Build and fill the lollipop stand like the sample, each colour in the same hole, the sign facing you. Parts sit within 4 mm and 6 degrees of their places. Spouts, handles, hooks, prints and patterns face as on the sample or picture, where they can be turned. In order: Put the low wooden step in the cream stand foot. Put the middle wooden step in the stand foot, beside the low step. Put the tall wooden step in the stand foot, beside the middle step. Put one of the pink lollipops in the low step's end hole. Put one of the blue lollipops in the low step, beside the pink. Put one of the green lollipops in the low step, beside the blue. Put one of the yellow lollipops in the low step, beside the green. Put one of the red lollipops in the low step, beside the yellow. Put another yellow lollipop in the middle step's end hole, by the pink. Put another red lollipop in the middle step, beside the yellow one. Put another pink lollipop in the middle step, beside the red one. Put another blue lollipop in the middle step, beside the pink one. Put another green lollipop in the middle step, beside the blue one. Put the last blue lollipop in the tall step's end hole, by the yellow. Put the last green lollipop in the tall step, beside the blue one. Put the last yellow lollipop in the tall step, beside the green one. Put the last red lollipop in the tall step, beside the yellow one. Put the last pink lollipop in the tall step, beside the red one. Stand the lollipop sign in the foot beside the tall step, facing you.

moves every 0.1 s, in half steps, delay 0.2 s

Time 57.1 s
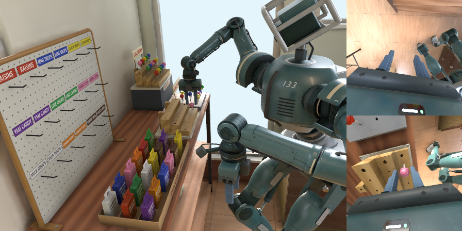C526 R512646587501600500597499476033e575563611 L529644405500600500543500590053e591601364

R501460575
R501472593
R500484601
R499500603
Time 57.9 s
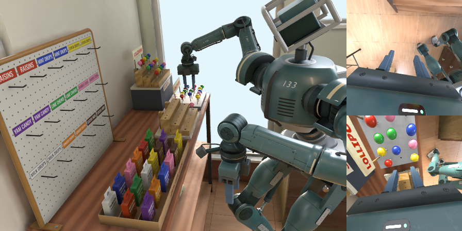C526 R512642624501600500597499476033e582565612 L529644405500600500543500590053e591601364

R500532530
R499520512
hold
hold
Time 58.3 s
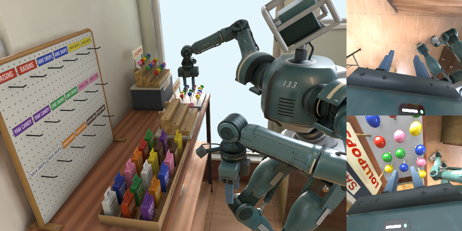C526 R512648630500600500597500476033e581568614 L529644405500600500543500590053e591601364

hold
R500516500
R500534498
R500544498
R500538498
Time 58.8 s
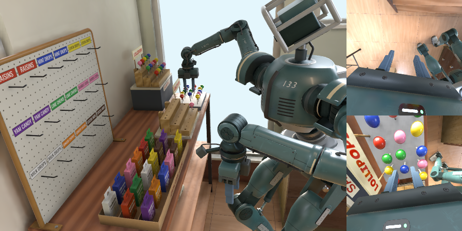C526 R512651630500600500597500476033e580569614 L529644405500600500543500590053e591601364

R500522500
R500508500
hold
R500500500500500500489
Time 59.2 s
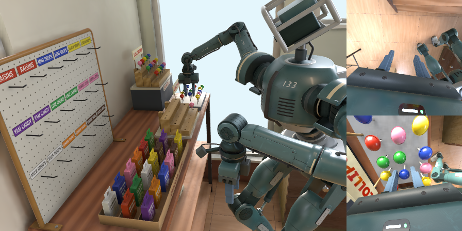C526 R512656629500600500597500476033e578570615 L529644405500600500543500590053e591601364

hold
hold
R500500500500500500496
hold
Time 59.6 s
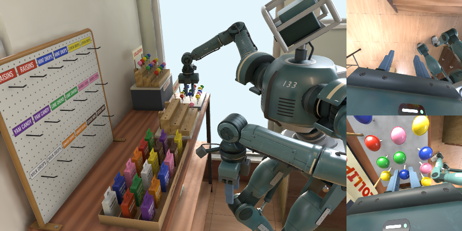C526 R512656629500600500597500476024e578570615 L529644405500600500543500590053e591601364

hold
R498480498
R498460498
R499454496
R497458492
R495464473
R494464453
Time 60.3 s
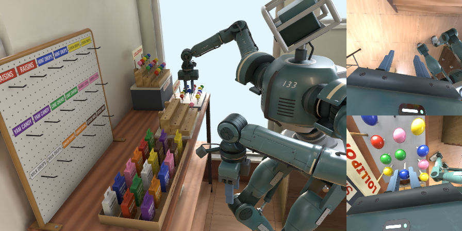C526 R511648628500600500597500476024e580568614 L529644405500600500543500590053e591601364

R493460427
R491456408500500502500
R491454398
R491456396500500504500
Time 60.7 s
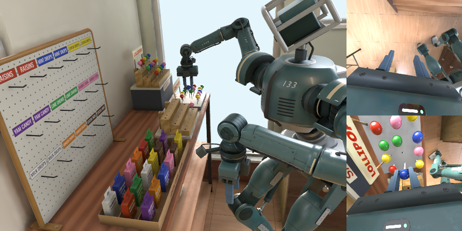C526 R510641617500600501597500476024e582563612 L529644405500600500543500590053e591601364

R493460394
R495466395
R498482401500500504500
R503502410
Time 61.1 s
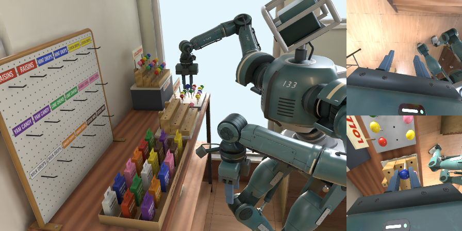C526 R508632595498600501597503476024e580559609 L529644405500600500543500590053e591601364

R504536432500500504500
R503566456
R501568478
R501552490
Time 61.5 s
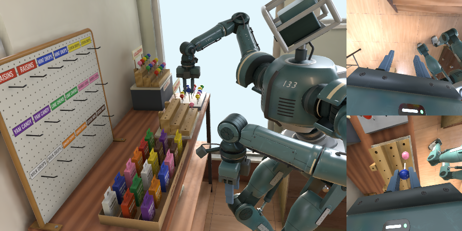C526 R509635578495600502597505476024e575559609 L529644405500600500543500590053e591601364

R500528498
hold
hold
hold
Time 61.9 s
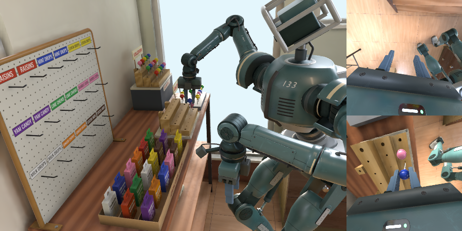C526 R509645576495600501597505476024e572561610 L529644405500600500543500590053e591601364

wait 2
R500504500
R500508500
R500512500
R500512500
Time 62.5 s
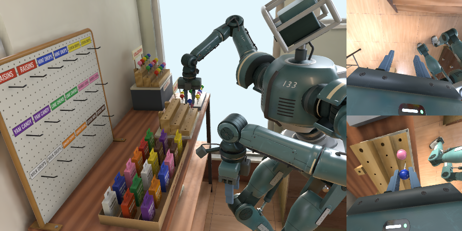C526 R509646576495600501597505476024e571561610 L529644405500600500543500590053e591601364

R500510500
R500510500
R500512500
R500512500
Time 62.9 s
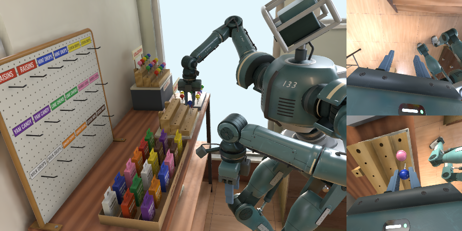C526 R509648576495600501597505476024e570562610 L529644405500600500543500590053e591601364

R500512500
R500510500
R500510500
R502510500500500502500
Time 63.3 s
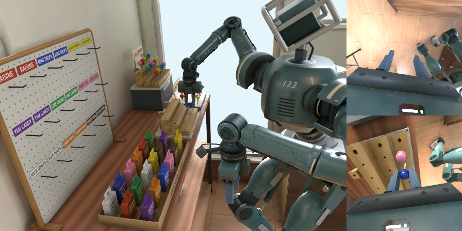C526 R509650576495600501597505476024e569563611 L529644405500600500543500590053e591601364

R502510500
R500510500
R500512502
R500510502
